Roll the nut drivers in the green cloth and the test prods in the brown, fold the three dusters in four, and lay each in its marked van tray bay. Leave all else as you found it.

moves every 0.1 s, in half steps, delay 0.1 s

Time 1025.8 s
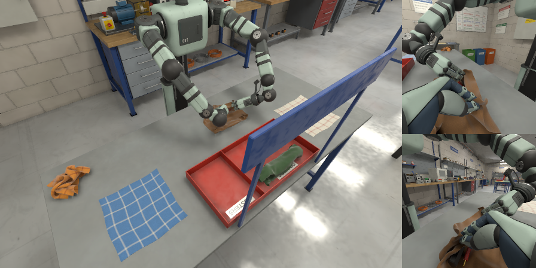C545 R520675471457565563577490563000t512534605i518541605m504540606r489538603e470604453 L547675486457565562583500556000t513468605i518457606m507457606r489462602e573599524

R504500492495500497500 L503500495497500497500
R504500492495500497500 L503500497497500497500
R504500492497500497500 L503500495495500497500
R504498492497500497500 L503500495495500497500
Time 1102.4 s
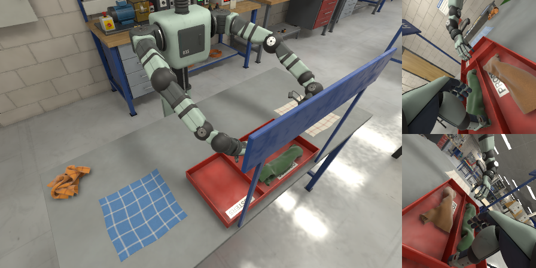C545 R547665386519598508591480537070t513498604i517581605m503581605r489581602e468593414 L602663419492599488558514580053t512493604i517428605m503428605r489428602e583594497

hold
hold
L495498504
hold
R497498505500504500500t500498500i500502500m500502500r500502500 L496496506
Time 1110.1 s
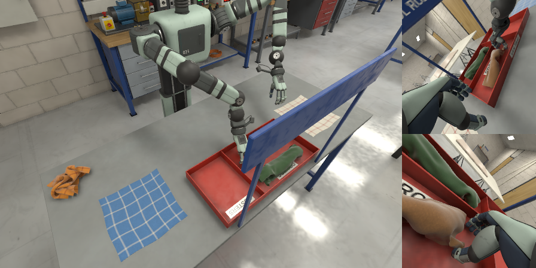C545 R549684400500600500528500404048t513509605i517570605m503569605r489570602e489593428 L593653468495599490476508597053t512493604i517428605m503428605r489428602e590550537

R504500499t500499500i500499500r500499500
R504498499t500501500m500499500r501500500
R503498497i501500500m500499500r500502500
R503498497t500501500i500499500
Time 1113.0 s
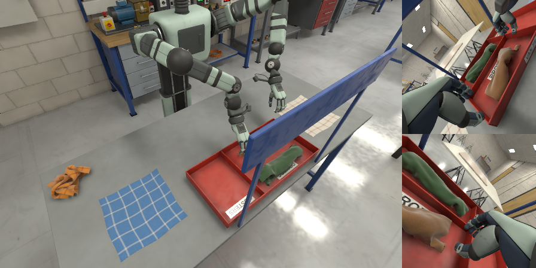C545 R546666401502600497539496408032t513519604i518563605m503564605r489563602e482579422 L590657453499600492462507592037t512486604i517436605m503436605r489436602e587551520

R491484505499486498500 L489514447503484497500t500499500i500501500
R489492504497484499500 L491514446503484497500t500497500i500503500
R489492504498484501500 L490514444503486497500t500501500i501500500m500501500
R489492506500486500500 L489514447501486497500
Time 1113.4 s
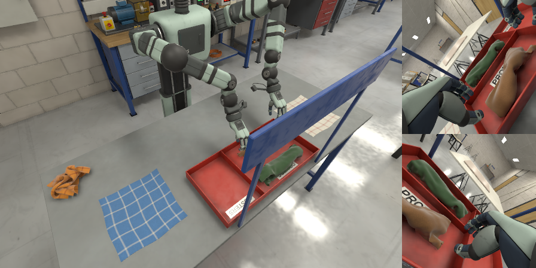C545 R544663402502600496549495413033t513516605i518562605m503563605r489563602e478575420 L588660441501600494451506587033t513483604i517438605m503437605r489437602e581553506

R489492506499486498500 L491512452501486497500i500499500
R494494506 L493506473502490499500
R497496503
L499498503
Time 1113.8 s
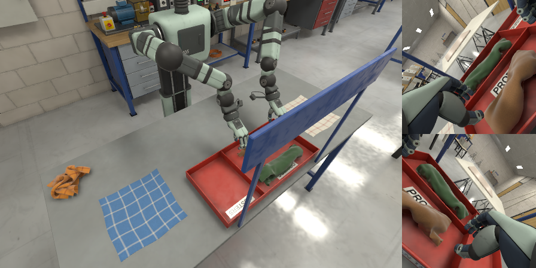C545 R543662402503600496556495417033t513516605i518562605m503563605r489563602e474572418 L587662432503600496444505583034t513484604i518437605m503437605r489437602e576557496

hold
hold
hold
hold
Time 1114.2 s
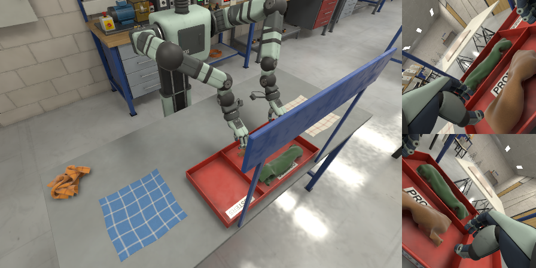C545 R543662403503600496556495417033t513516605i518562605m503563605r489563602e474572418 L587662433503600496444505583034t513484604i518437605m503437605r489437602e576557496

R498500501
hold
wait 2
B500502500
B500508500
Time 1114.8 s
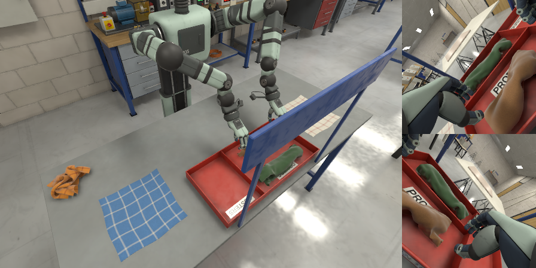C545 R543662402503600496556495417033t513516605i518562605m503563605r489563602e475573418 L587662433503600496444505583034t513484604i518437605m503437605r489437602e576557496

R499500503 B500516500
B500524500
B500532500
B500539500
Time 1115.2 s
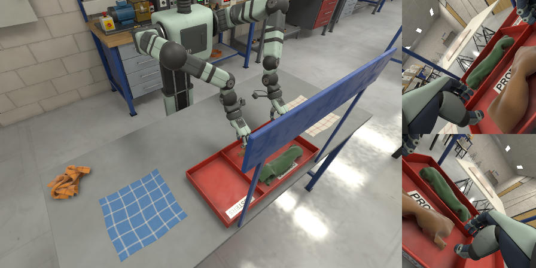C545 R547662406504600496556495417033t513516605i518562605m503563605r489563602e480573421 L592662436503600496444505583034t513484604i518437605m503437605r489437602e581557499

B500545500
B500551500
B501555500
B501560500
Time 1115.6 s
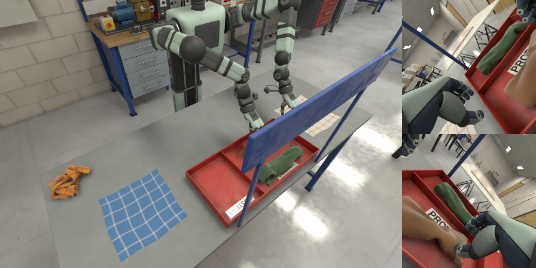C545 R564662417503600496556495417033t513516605i518562605m503563605r489563602e495573432 L608662447503600496444505583034t513484604i518437605m503437605r489437602e597557510

B500562500
B500563500
B500564500
B500562500
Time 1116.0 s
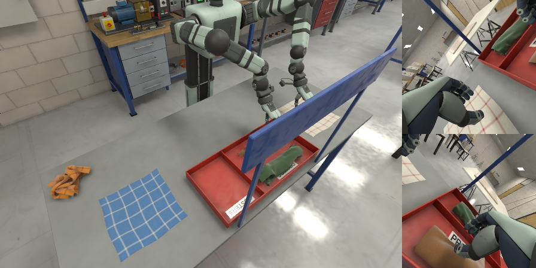C545 R589662434503600496556495417033t513516605i518562605m503563605r489563602e523573452 L633662464503600496444505583034t513484604i518437605m503437605r489437602e624557529

B501561499
B501556499
B500552500
B500548500
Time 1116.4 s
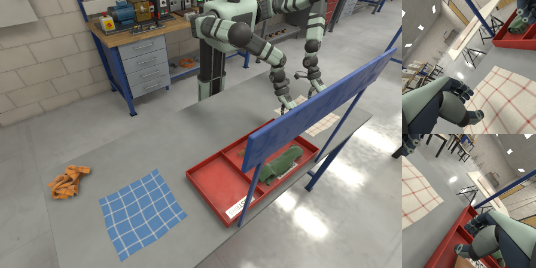C545 R608662447503600495555494417033t513516605i518562605m503563605r489563602e539573463 L653662477502600495444505583034t513484604i518437605m503437605r489437602e641557540

B500541500
B500535500
B500528500
B500520500
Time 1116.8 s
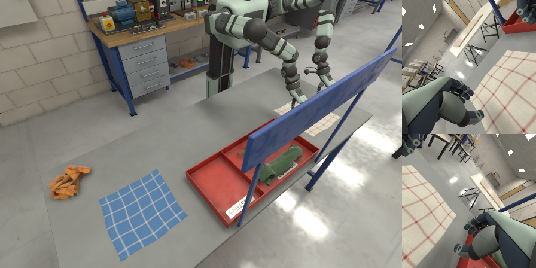C545 R623662458503600495555495417033t513516605i518562605m503563605r489563602e554573473 L668662488502600496444505583034t513484604i518437605m503437605r489437602e656557551

B500511500
hold
hold
hold
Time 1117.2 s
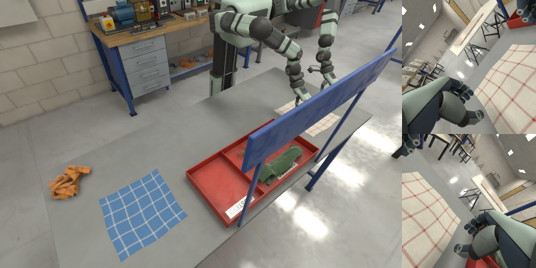C545 R628662461503600495555495417033t513516605i518562605m503563605r489563602e559573476 L673662491502600496444505583034t513484604i518437605m503437605r489437602e660557554

hold
hold
R501498504
hold
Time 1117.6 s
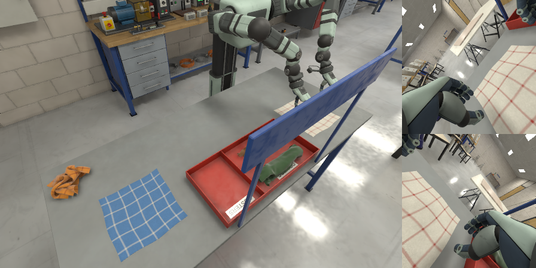C545 R627662461503600496555495417033t513516605i518562605m503563605r489563602e559573476 L672662491503600496444505583034t513484604i518437605m503437605r489437602e660557554

hold
hold
R500524506503498501500 L495524504503498501500
R506550511505498503500 L494552508505498503500
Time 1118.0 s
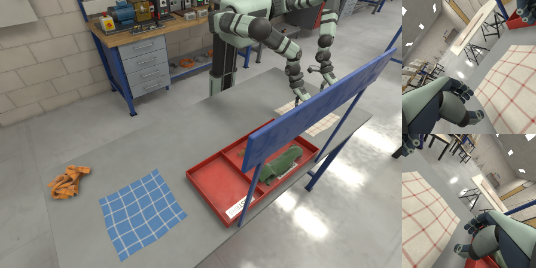C545 R627662461503600496555495417033t513516605i518562605m503563605r489563602e559573476 L672662491503600496444505583034t513484604i518437605m503437605r489437602e660557554

R508562512506496504500 L495562510508498504500
R506560513506496504500 L494560508506498504500
R501544508 L496546506503498503500
R499530504 L495530504
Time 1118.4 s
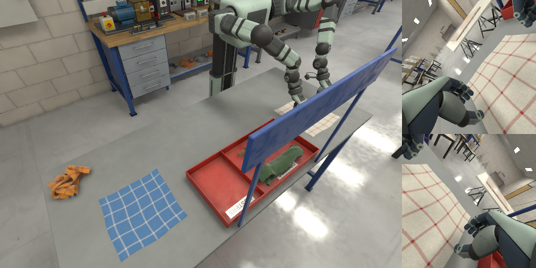C545 R629676463500600500558500418033t513516605i518562605m503563605r489563602e563582478 L671676493499600501443499582034t513484604i518437605m503437605r489437602e661568549

R497524503 L497524503
R496522501 L498524501
R498524501 L498526501
R498524501 L498524501
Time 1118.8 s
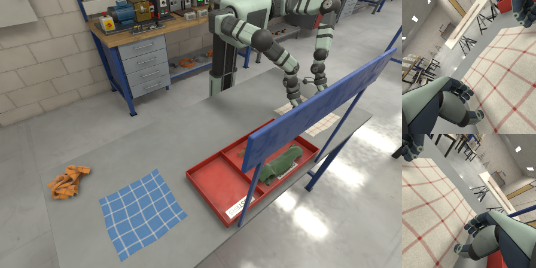C545 R629681464500600500558500418033t513516605i518562605m503563605r489563602e565586479 L671682493499600501442499582034t513484604i518437605m503437605r489437602e660573548

R498514501 L499514503
hold
hold
hold
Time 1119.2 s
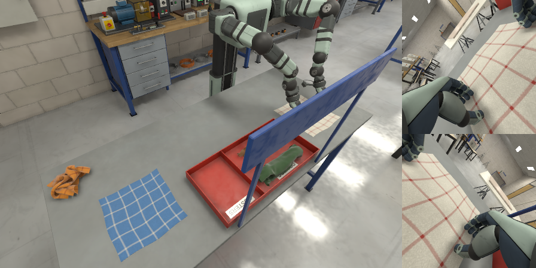C545 R629684464500600500558500418033t513516605i518562605m503563605r489563602e565588479 L671685493499600501442499582034t513484604i518437605m503437605r489437602e660575547

hold
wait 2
R499496503
hold
R499498503
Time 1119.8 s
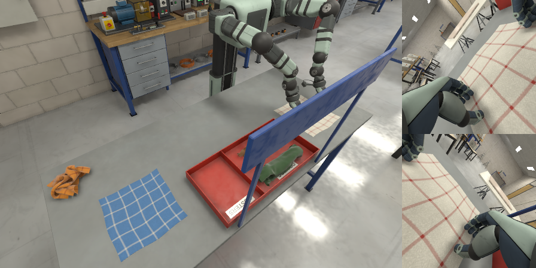C545 R629684464500600500558500418033t513516605i518562605m503563605r489563602e565587479 L671684493499600501442499582034t513484604i518437605m503437605r489437602e660575547

hold
R498502501 L498500501
R498504501 L498504501
R496504501 L496506501
R498504501 L497506503
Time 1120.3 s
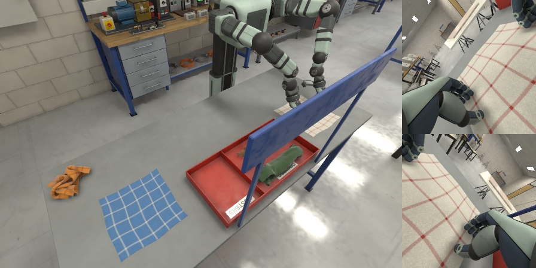C545 R629685464500600500558500418033t513516605i518562605m503563605r489563602e565588479 L671685493499600501442499582034t513484604i518437605m503437605r489437602e660575547

R498506501 L497506503
R499506503
R496508501
L498508501
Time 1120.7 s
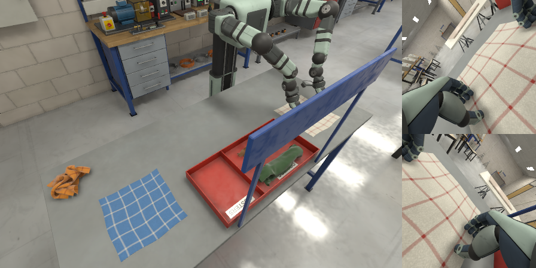C545 R629685464500600500557500418034t512516605i518562605m503563605r489563602e565589479 L671685493500600500442500582034t513484604i517437605m503437605r489437602e660576547

R496508501 Lm500500501
Rt501499499
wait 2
Ri500501500m500500501
Rt501500501
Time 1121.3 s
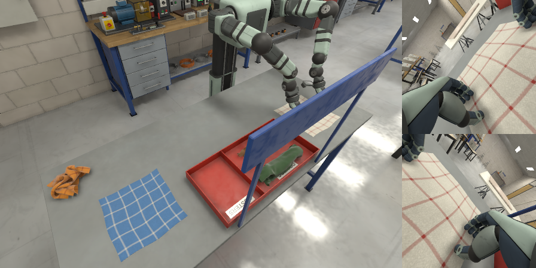C545 R629686463501600500558499418034t512515604i518562605m503562605r489563602e565589479 L671685493500600500442500582034t512484604i517438605m503438605r489437602e660576547

Li501500501m500498501
R497506503500500500500 L497506503
R497506503497500499500
Rt502500500
Rm500501500 Li500499500
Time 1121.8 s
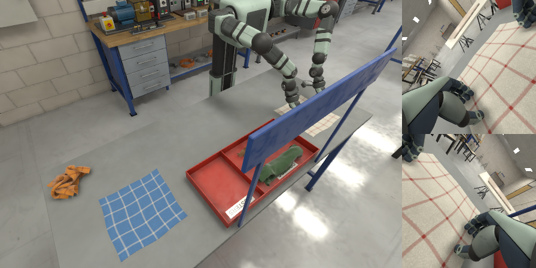C545 R629685464501600499558498418034t512516604i518563605m503563605r489563602e565589479 L671685493500600500442500582034t513484604i518438606m503438605r489437602e660576547

hold
hold
L497506503m500498501
Rt502500501 Li501499500
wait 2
L497506503500500500500i500499500
R496508501503500501500 L497506503497500499500
R496506501
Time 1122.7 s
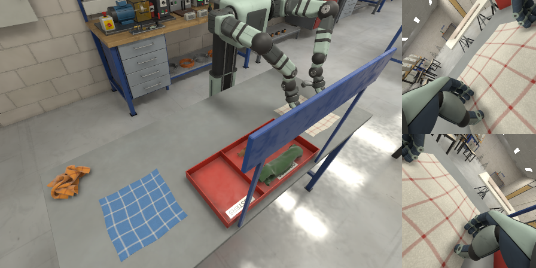C545 R629685464501600499558499418034t512516605i518563605m503563605r489563602e565589479 L671685493501600499442501582034t513484604i518437605m503437605r489437602e660576547

R498506501501500502500
Rt502499500
L499508503500500500500i500501500
hold
L497506503m500498500
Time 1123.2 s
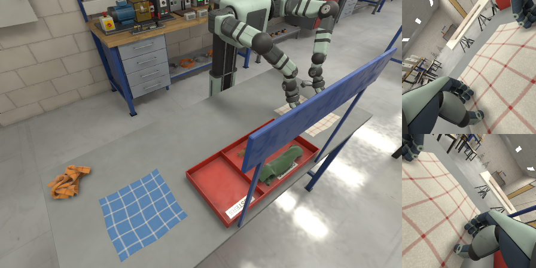C545 R629685463500600500558500418034t513516605i518563605m503563605r489563602e566589480 L671685493501600499442502582034t512484604i518437605m503437606r489437602e660576547

hold
R497506503
hold
Lm500499500
Lt501501501
Rt500503500i500497500m500496500r500496500 Lt500497500i500504500m500503500r500504500
Rt500505500i500495500m500495500r500494500 Lt500496500i500505500m500505500r500505500
R499508503m500495500 Lt500495500i500506500r500505500
Rt500505500i500495500m500495500r500494500 Li500506500m500505500r500505500
